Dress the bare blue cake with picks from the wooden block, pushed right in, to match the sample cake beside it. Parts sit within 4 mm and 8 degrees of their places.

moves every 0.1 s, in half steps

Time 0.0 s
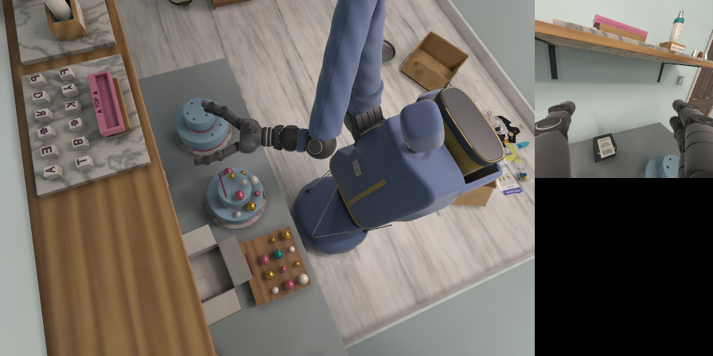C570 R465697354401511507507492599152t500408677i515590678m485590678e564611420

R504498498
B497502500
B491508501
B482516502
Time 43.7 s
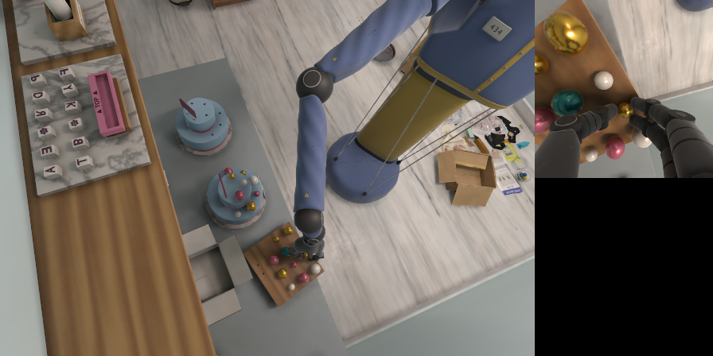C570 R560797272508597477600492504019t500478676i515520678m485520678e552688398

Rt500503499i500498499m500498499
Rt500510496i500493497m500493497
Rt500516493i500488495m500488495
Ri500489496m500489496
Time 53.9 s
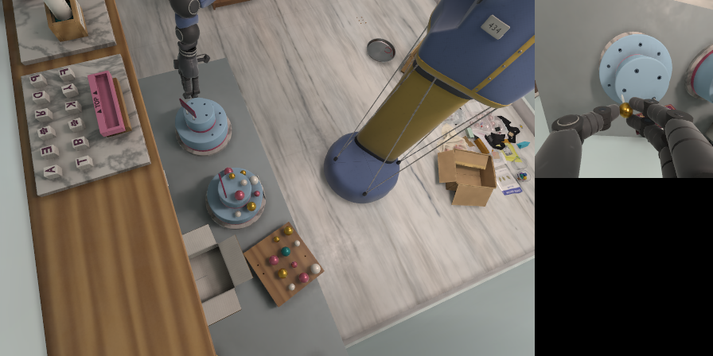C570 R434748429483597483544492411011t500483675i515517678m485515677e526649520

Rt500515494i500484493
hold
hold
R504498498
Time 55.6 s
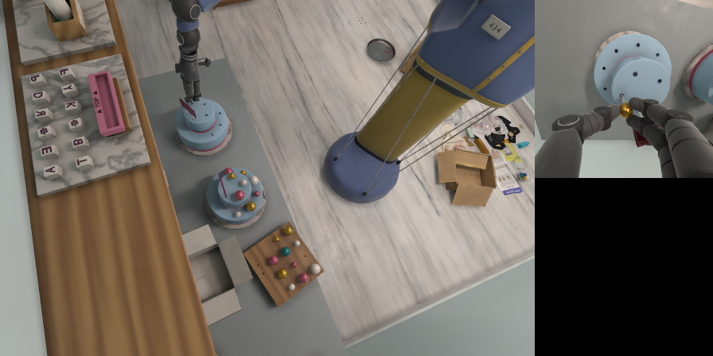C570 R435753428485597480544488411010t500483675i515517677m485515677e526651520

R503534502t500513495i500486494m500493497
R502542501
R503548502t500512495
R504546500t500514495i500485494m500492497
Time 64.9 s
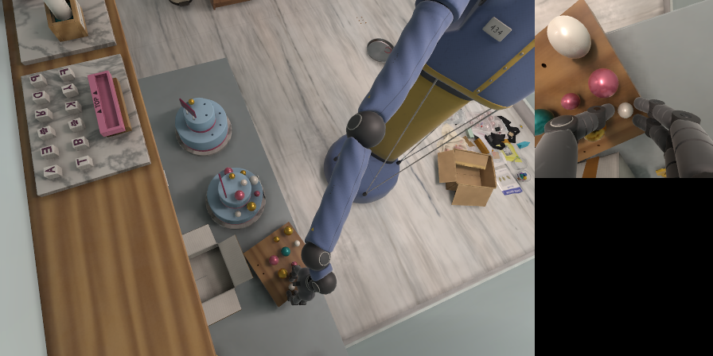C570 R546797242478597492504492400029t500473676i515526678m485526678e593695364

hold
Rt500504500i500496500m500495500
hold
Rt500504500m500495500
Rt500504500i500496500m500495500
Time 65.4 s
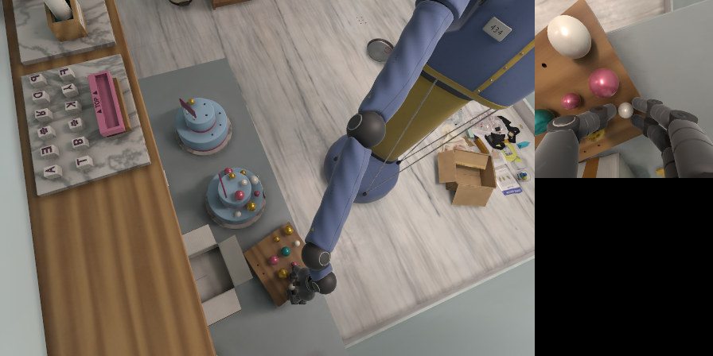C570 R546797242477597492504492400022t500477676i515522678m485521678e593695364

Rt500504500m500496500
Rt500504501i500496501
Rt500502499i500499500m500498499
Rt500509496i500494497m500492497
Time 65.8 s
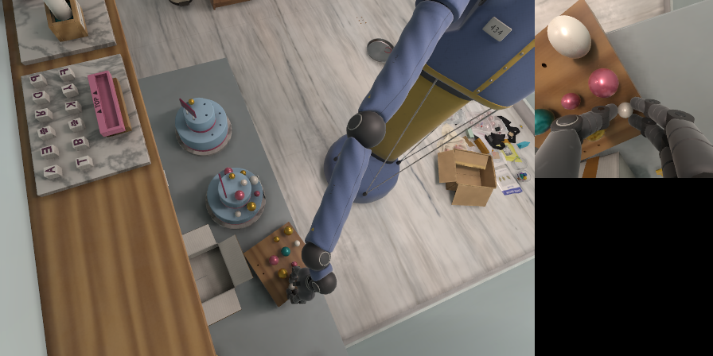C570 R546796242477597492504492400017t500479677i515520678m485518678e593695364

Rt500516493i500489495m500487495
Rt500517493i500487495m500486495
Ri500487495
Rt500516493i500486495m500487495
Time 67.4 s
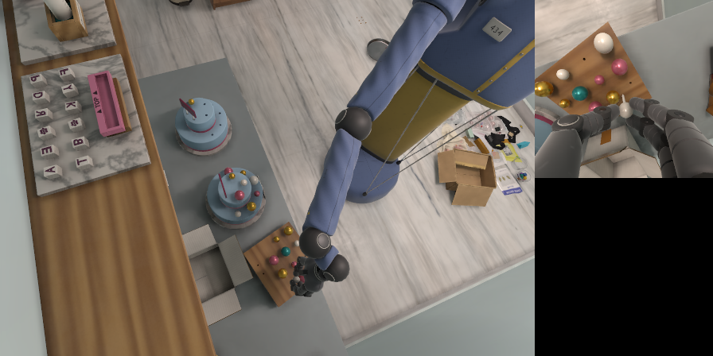C570 R546768251474596488498487401011t500483675i515518677m485514677e588708376

R509430569494512506500
R511438566495510504500t500515494m500489496e584562500
R510448565497510505500e596566505
R507450572497512505500e586568520
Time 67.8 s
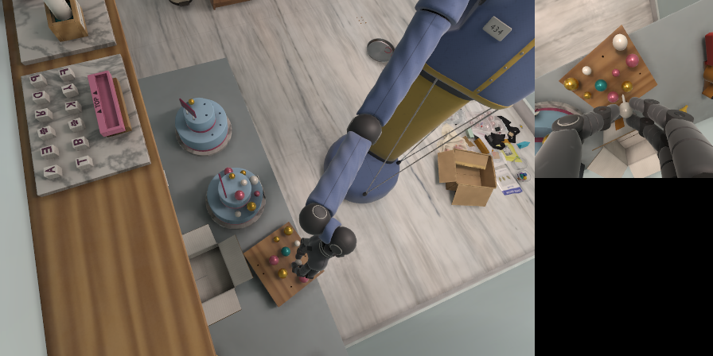C570 R546757264472595484493481402011t500483675i515517677m485514677e607724378

R499448589494514506500t500514494i500488495m500490496e568570539
R489452601494514506500i500488496e543568559
R478464609494514506500t500513495m500491497e515566575
R464480605494514506500e494556578
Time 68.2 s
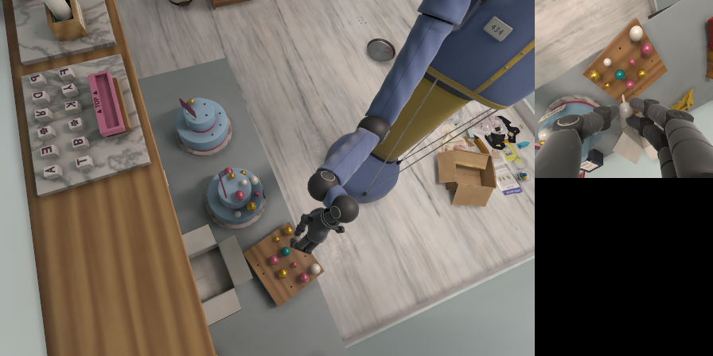C570 R543746286467593482483475405011t500482676i515518677m485514677e619739389

R452496597494512506500
R444506595495512504500
R441510593496512502500t500510496i500491497m500493498
R441504593496512502500t500508497i500492497m500495498e485522543
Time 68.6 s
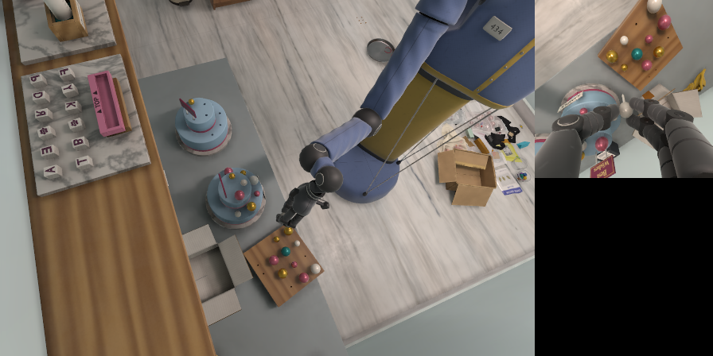C570 R530747306463591480476470408011t500482676i515518678m485514678e618747402

R441496595498510503500t500507498i500493498m500496499e489516533
R444488595499510502500e493510524
R446480596502510501500t500508497i500493497m500495498e491504515
R449474595502510501500i500492497e491500506
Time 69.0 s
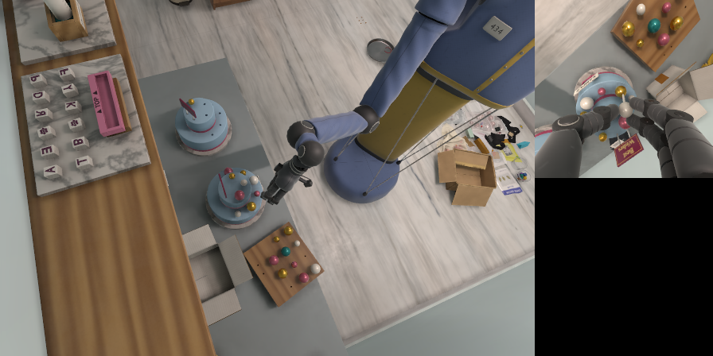C570 R517746326461590482469468410012t500482676i515518678m485515678e618750407

R449468595503510499500i500493497e489496498
R449468595506510499500t500507497m500496498e477496507
R449468595507510500500e466500521
R449474595507508500500t500508497e461498521
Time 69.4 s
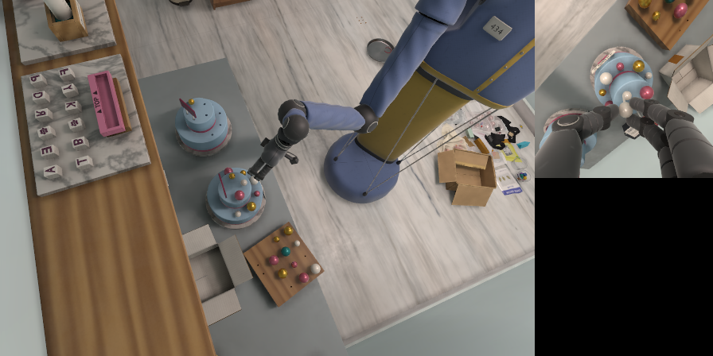C570 R505740346461591486463471412012t500482676i515518677m485515677e616750407

R446484596507508497500t500510496i500491497m500494498e461494518
R441494595508508495500t500512495i500490496m500492497e452496532
R439508592509506496500i500489496
R438522589509506496500t500510496i500490497m500493498
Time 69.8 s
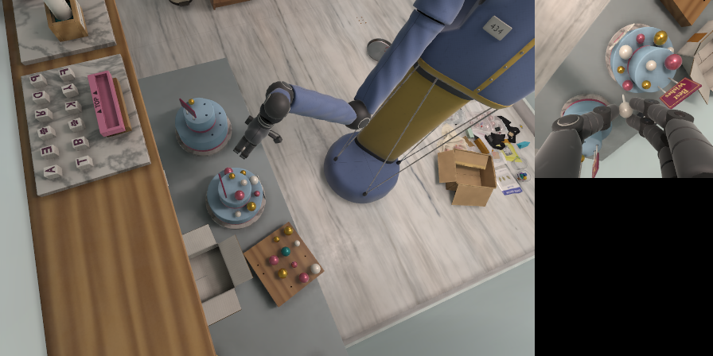C570 R494739364463593491458475412012t500482676i515518677m485515677e608749412

R437534583509504494500t500508497i500492497m500495498
R437544579509504494500
R439552573507502493500t500509497
R440554571508502491500t500510496i500491497m500494498
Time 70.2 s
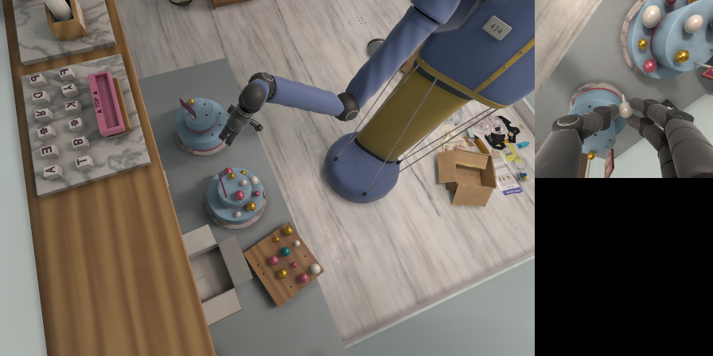C570 R478750383469595499455484412012t500482676i515518677m485515677e599749422

R438554570508500491500t500512495i500490496m500493497e444490550
R439550566507500493500i500489496m500492497e444488550
R445542555504500493500e446486546
R454532544t500512495e452486543
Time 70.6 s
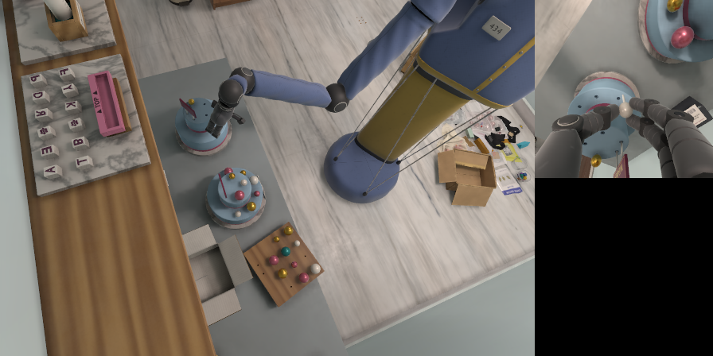C570 R466760395475597503454491412011t500482676i515518677m485515677e588747430

R466522533501500498500e463490538
R479512522e474494531
R492504509t500511496i500490496m500493498
Rt500508497i500492497m500495499
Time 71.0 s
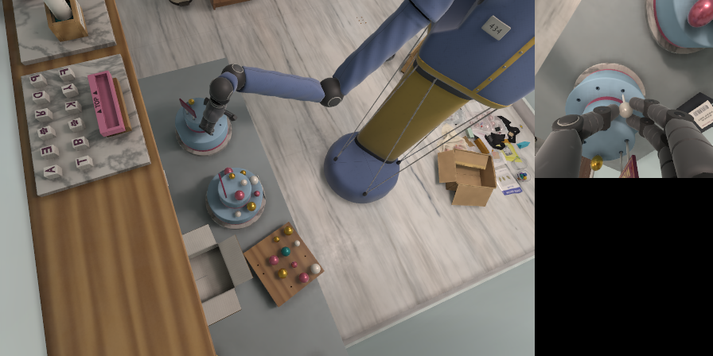C570 R459766401477597504454493412011t500482676i515518677m485515677e583746435

hold
hold
Rt500508497m500496498
Rt500507497i500493497
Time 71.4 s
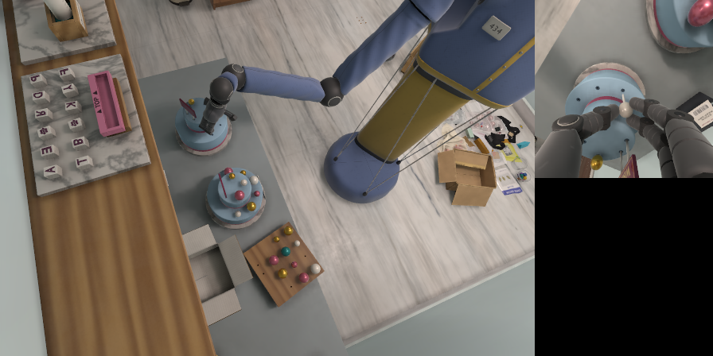C570 R459766401476597504454492412012t500482676i515518677m485515678e583746435

R503496499
hold
Rt500509496i500491497m500495498
R503496499t500511496i500490497m500494498
Rm500493498
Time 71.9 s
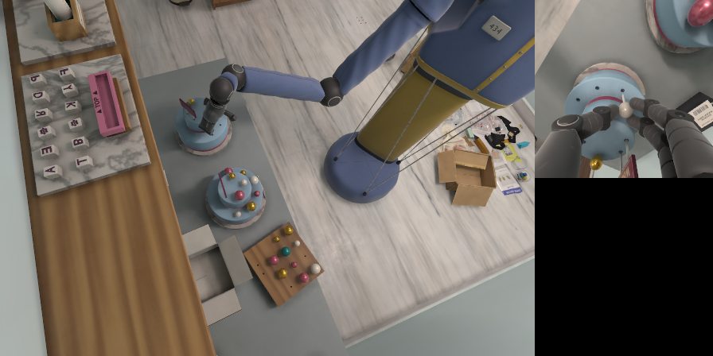C570 R459766401476597504454492412012t500482676i515518677m485515677e583746435

Rt500511496i500490496
R500510500
R496526502t500510496m500494498
R498528503t500509497i500491497m500495498
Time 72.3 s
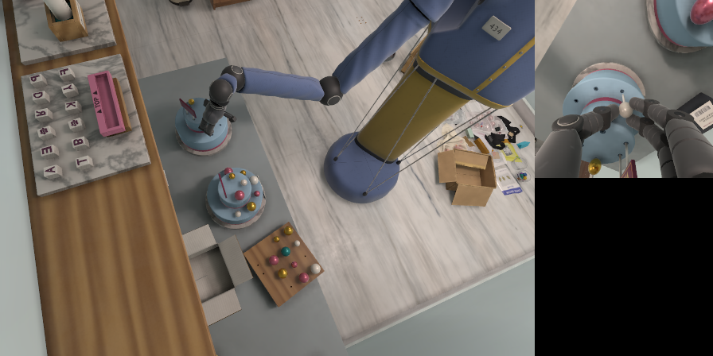C570 R458769401476597504454493412011t500482676i515518677m485515678e583746438

R501518503
R503512499i500492497
R504512500t500508497m500496499
R504512500
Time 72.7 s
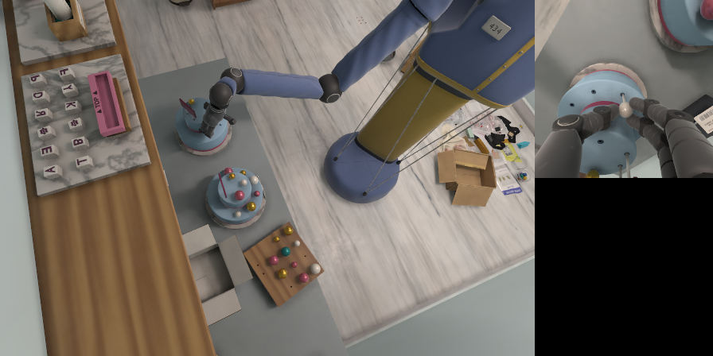C570 R458773401476597504454493412012t500482676i515518677m485515678e583747441

R503514502
R503524502t500509496i500491497m500495498
R504534500t500510496i500490497m500493498
R504542500t500512495i500489496m500492497
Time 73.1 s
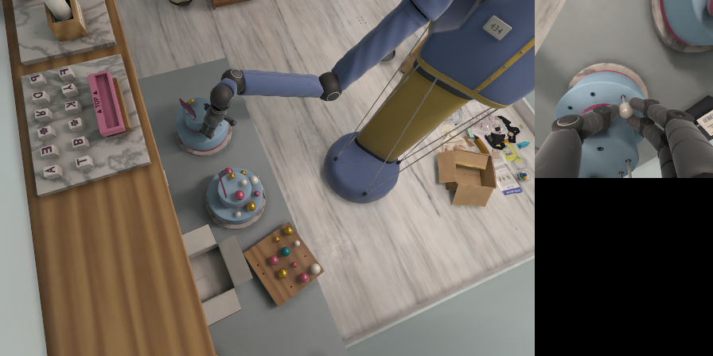C570 R458776401476597504453492412011t500482675i515518677m485515677e583748444

R504546500t500514494i500487495m500490496
R504544500t500515494i500486495
R504538500t500516493i500485494m500489496
R503524499t500518492i500484494m500488496
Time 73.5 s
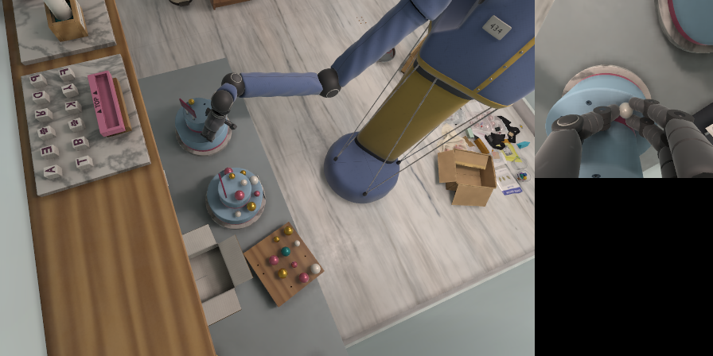C570 R458783401476597504453492412010t500483675i515517676m485514677e583749449

Rt500520491i500485495m500485494
R503508499i500484495m500484494
R503498499t500520491
R504496498
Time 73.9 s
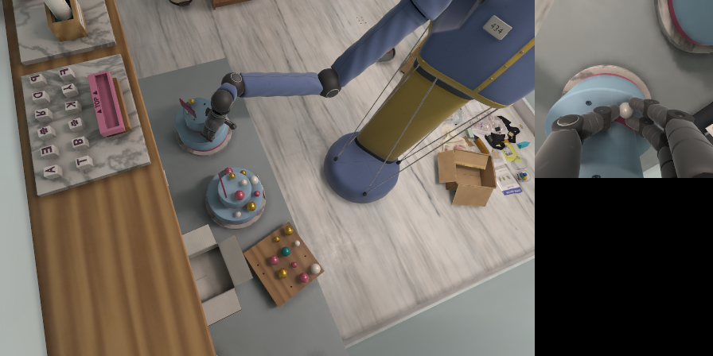C570 R458783401476597504453492412009t500483675i515517676m485513677e583749448

Rt500518492i500486495m500487494
Rt500516493i500488496m500489495
Rt500516494i500489496
Rt500512495i500491497m500492497
Rt500505498i500496499m500497499
Rt500499500i500501500m500501500
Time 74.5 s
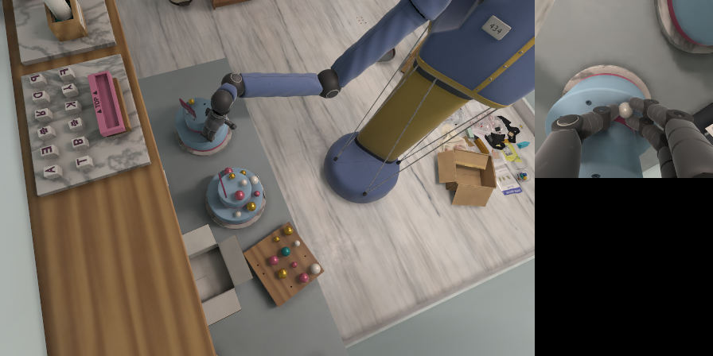C570 R458783401476597504453492412012t500481676i515517677m485514677e583749448

Rt500498500i500502500m500502500
Rt500498500i500503500m500503500
Rt500497500i500504500m500504500
Rt500493500i500507500m500510500
Rt500492501i500508501m500511500
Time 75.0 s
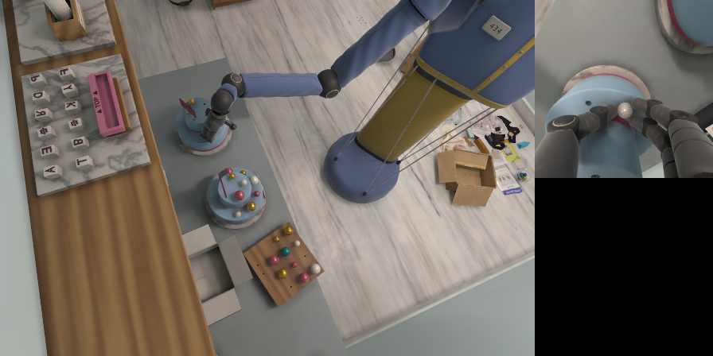C570 R458783401476597504453492412020t500478675i515522677m485519677e583749448

Rt500491501m500508500
Rt500492502i500501501m500502501
Rt500493502
hold
R503496502
